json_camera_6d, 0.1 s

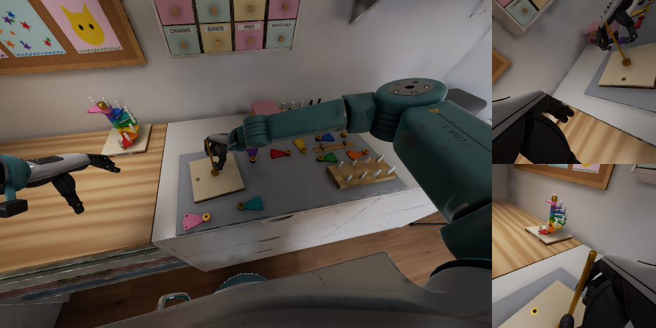R -117 -9 558, -41 71 57, -53 -69 49, 23, tips 17 20 106, 17 74 107, 7 43 74. L -371 58 418, 0 62 79, -22 77 -60, 96, tips 15 12 123, 21 -106 124, 4 -106 125. Base. Head -12 52. Camera 536, 0 -62 -79
{"right": {"position": [-0.117, -0.009, 0.558], "rotation": [-0.747, 0.104, -0.657, -0.528, -0.694, 0.490], "gripper": 0.023, "thumb": [0.017, 0.020, 0.106], "index": [0.017, 0.074, 0.107], "middle": [0.007, 0.043, 0.074]}, "left": {"position": [-0.371, 0.058, 0.418], "rotation": [0.975, 0.176, -0.135, -0.222, 0.766, -0.604], "gripper": 0.096, "thumb": [0.015, 0.012, 0.123], "index": [0.021, -0.106, 0.124], "middle": [0.004, -0.106, 0.125]}, "base": [0.000, 0.000, 0.000], "head": [-0.209, 0.906]}

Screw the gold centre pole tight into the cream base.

{"right": {"position": [-0.117, -0.004, 0.566], "rotation": [-0.692, 0.164, -0.703, -0.614, -0.647, 0.452], "gripper": 0.023, "thumb": [0.017, 0.020, 0.107], "index": [0.017, 0.074, 0.107], "middle": [0.006, 0.044, 0.073]}, "left": {"position": [-0.371, 0.058, 0.418], "rotation": [0.975, 0.176, -0.135, -0.222, 0.766, -0.604], "gripper": 0.096, "thumb": [0.015, 0.012, 0.123], "index": [0.021, -0.106, 0.124], "middle": [0.004, -0.106, 0.125]}, "base": [0.000, 0.000, 0.000], "head": [-0.208, 0.905]}
